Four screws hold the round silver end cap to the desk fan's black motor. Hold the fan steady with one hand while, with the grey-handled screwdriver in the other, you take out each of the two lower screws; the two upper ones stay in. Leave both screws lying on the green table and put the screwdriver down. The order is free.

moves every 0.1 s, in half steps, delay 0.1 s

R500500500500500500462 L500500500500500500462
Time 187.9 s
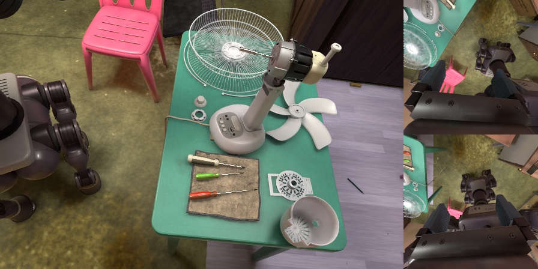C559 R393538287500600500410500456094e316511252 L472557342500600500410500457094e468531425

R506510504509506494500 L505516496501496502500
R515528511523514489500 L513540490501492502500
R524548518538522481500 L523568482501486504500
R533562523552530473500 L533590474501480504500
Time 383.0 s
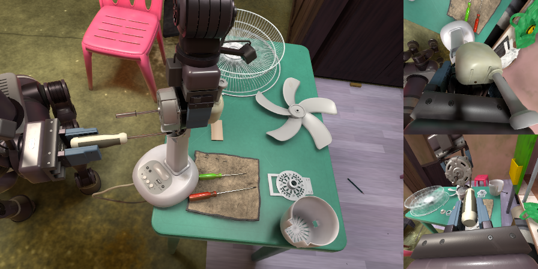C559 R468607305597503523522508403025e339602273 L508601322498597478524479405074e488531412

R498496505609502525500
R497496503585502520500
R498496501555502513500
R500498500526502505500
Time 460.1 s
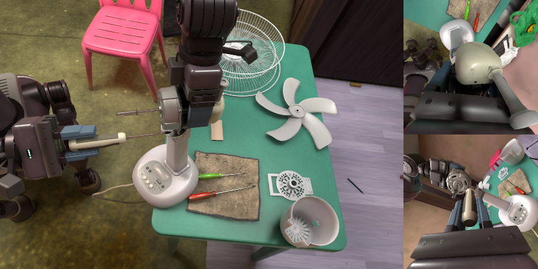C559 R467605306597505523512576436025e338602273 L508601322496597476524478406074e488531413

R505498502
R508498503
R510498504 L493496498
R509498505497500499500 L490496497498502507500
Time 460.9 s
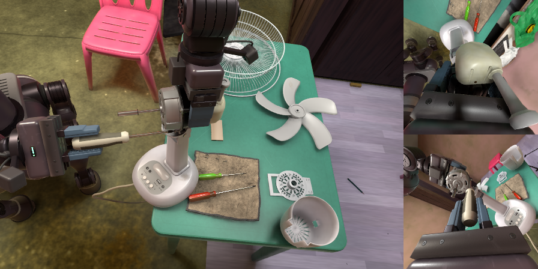C559 R468605306597504523515565426025e339602273 L508601322495597476525478406074e488531413

R508500499393494474500
R508500499383494471500
R510498498380496470500
R510496498378494469500
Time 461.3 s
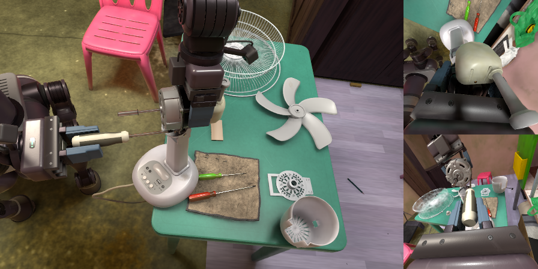C559 R469606306597504524524497403025e340599271 L508601322495597476525478406074e488531413

R510492498378494469500
R508492499378496469500
R509490501380496468500
R509488501380494468500e518460491
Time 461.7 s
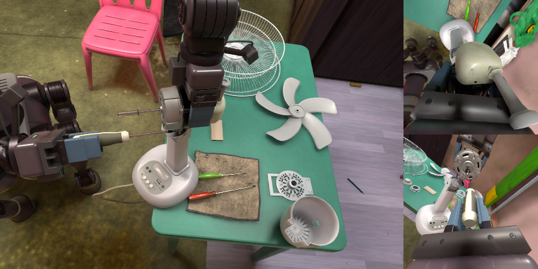C559 R469606304597505525519421442025e341594269 L509601322495597476525478406074e488531413

R508488503380494468500
R507486506379494466500
R507488506379494466500e532420489
R506486504380494468500e537408496
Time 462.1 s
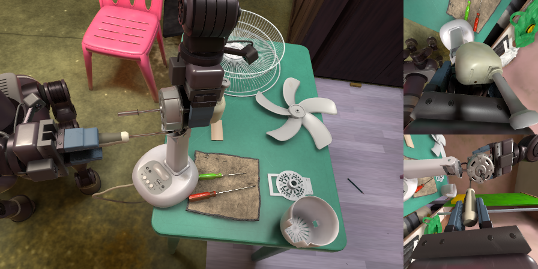C559 R469605304597505525500403523025e344582265 L508601322495597476525478406074e488531413

R507488506382494467500e539412506
R507490506381494466500e543416515
R506492509379492466500e544422523
R507494508379492466500e544426530
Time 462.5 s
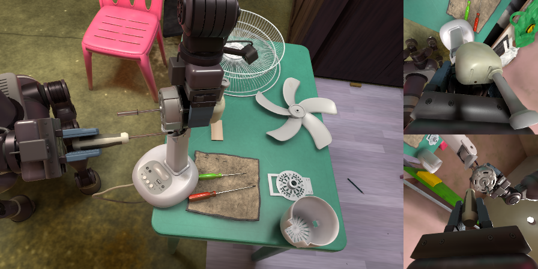C559 R469604305597506524481455587025e352562265 L508601322495597476525478406074e488531413

R506494510380494468500e545430538
R507496512382494469500e546436544
R506498510392494472500e542446546
R506500509411494477500e535462540
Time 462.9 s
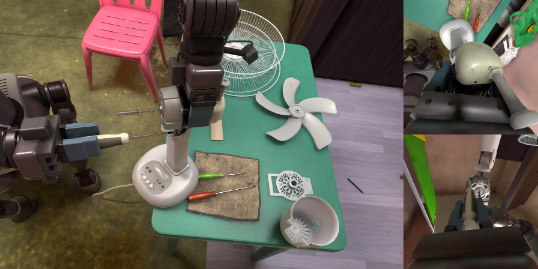C559 R468604306597506523477539589025e360547271 L508601322495597476525478406074e488531413

R500498504447494487500 L490496497500502504500
R493498498488496496500 L494496496
R491496495542500507500
R494496490587504519500e465542460 L497496497500500504500
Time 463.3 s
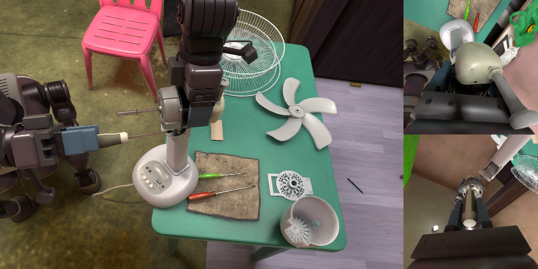C559 R468604307597505524480573566025e363541275 L508601322496597476525477406074e488531413

R498496490610504527500e460554458
R499496492614504528500e459564462 L496496500
R500500494616506527500e459572467
R499500492616506527500
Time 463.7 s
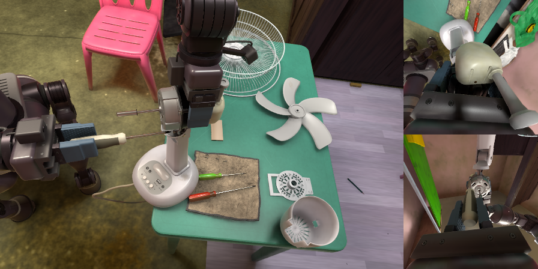C559 R467603305597505525475509596025e356552267 L508601322496597476524478406074e488531413

R498500494616504527500e461582479
R499500496615504525500
R500502500614506528500
R500504500614506528500
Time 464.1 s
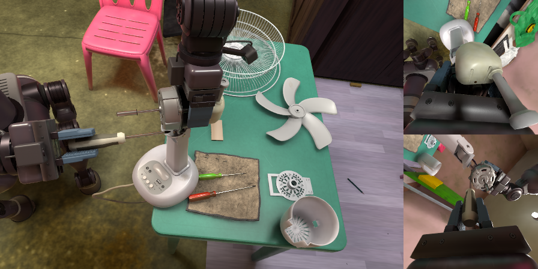C559 R467603304597504525485431570025e348569263 L508601322496597476525478406074e488531413

R501504502614506528500e472588516
R498506501616506527500e478578520
R498504501615506525500
R498506501614504526500
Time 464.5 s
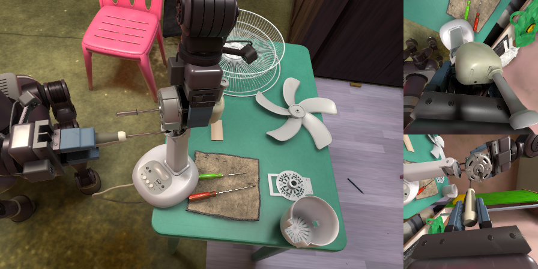C559 R468604304597504524505400496025e342586265 L508601322496597476525478406074e488531413

R499506503614504526500
R499504503614506528500
R498504505614506528500
R498502505614504528500
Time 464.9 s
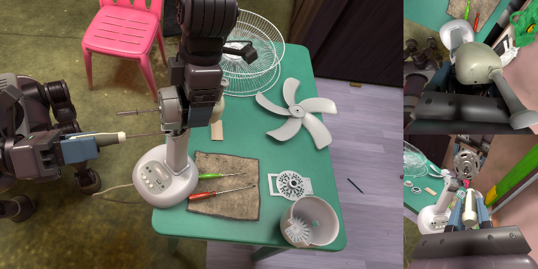C559 R468606304597504524521439424025e339596269 L508601322496597476525477406074e488531413

R498500507614504526500
R498498507614506526500
R498498505614506528500
R497498503610504527500e497506503
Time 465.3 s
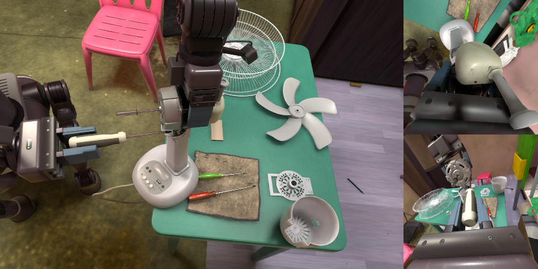C559 R467606305597503523522519404025e339601272 L508601322496597476525477406074e488531413

R497496503584502521500
R499496503553502513500
R498498501526502505500
R500498500509500501500
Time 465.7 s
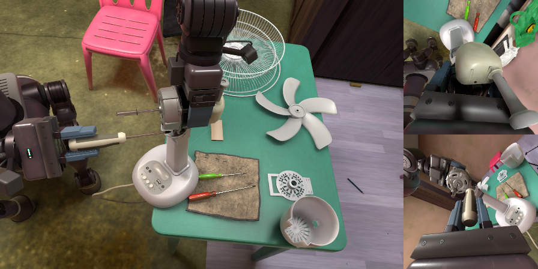C559 R467605306597505524513573433025e338602273 L508601322496597476525477406074e488531413

hold
hold
R503500501
R507500502
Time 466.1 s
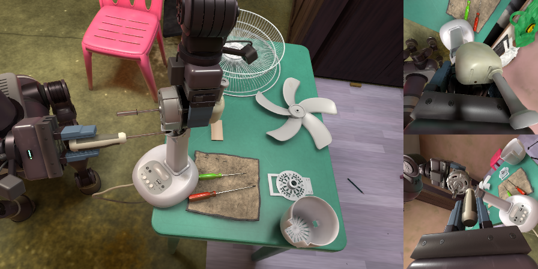C559 R467605306597504524512576437025e338602273 L508601322496597476525477406074e488531413

R510498504 L493496498500502504500
R509498505497500499500 L490496497498502507500
R508498503479500495500
R508500503454498488500
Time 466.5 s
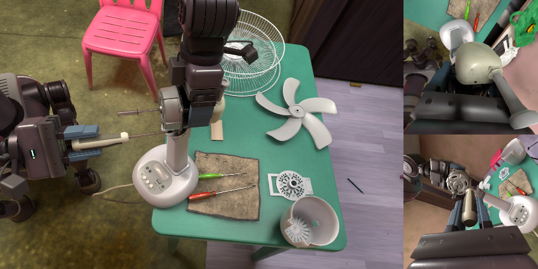C559 R468605306597504524512576436025e339602273 L508601322495597476525477406074e488531413

R509500501428496481500
R509500501409496476500
R508500499393496474500
R508498499385496470500
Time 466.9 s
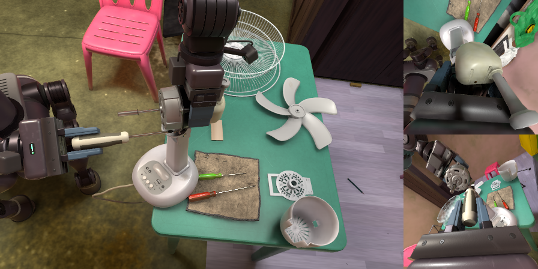C559 R468606306597504524521538410025e340600272 L508601322495597476525478406074e488531413

R509496496380494470500
R510494498379494471500
R510492498378496469500
R509492501380496468500e513478495
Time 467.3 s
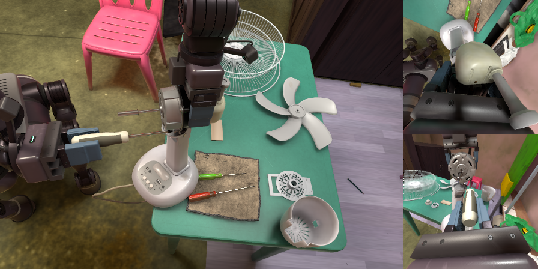C559 R469606305597505525524455414025e340596270 L508601322495597476526478406074e488531413

R509490501380494468500e516468491
R509490501380494468500
R508488503380494468500
R507488506380496468500e527430487
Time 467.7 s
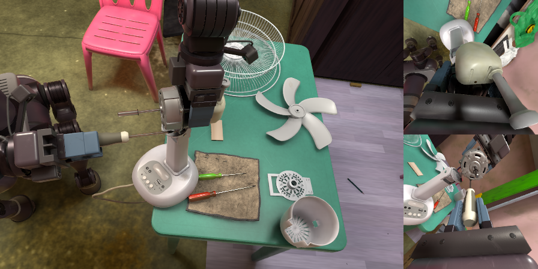C559 R469605304597505525510402480025e342589267 L508601322495597476526478406074e488531413

R506488504380494468500e532414489
R506488504381494466500e535412497
R506490504379492466500e539412506
R507490506379494466500e542416513
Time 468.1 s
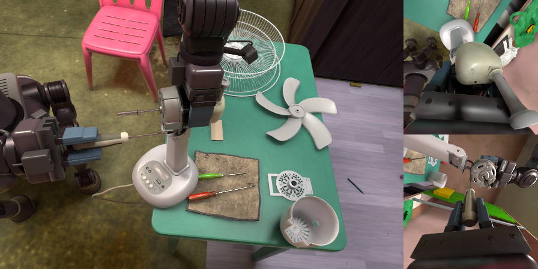C559 R469604304597506525489421561025e348571264 L508601322495597476525478406074e488531413

R507496508380494468500e544420523
R507496508380494470500e546422529
R507496508379496471500e545426538 Le502496493
R506498509380496470500e546432544
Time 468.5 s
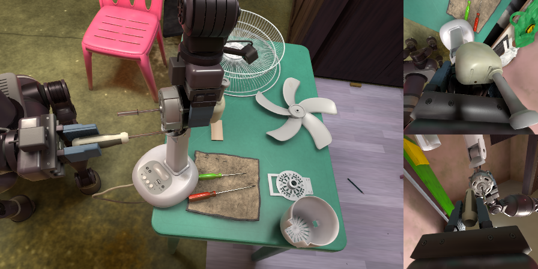C559 R468604305597505525475497597025e355555267 L508601322495597476525478406074e488531413

R507500508393496474500e542444546
R507500506411496477500e536458542
R499500503447498487500 L490496497500504504500
R492498497488500496500 L494496496500502504500
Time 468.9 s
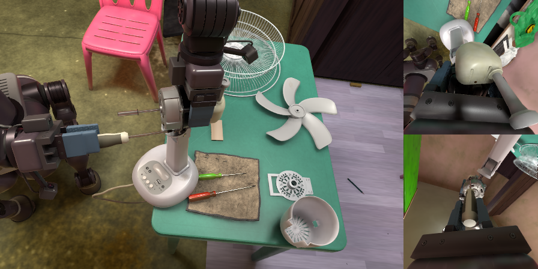C559 R468604307597505524479568570025e363543275 L508601322495597475525477406074e488531413

R493496492542502509500 L495496498500502504500
R496496489587502519500e465544460 L497496499500500504500
R498496490612504527500e460556458
R499496492614504528500e459562462
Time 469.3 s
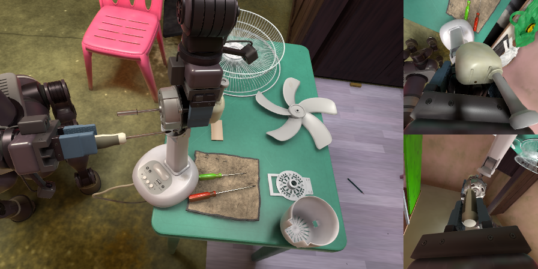C559 R467604306597505525476549584025e360546271 L508601322495597476524477406074e488531413

R498500494614506528500e459572467
R499500492614506528500e459576473
R498500494616504527500e462580481
R499500498616504527500
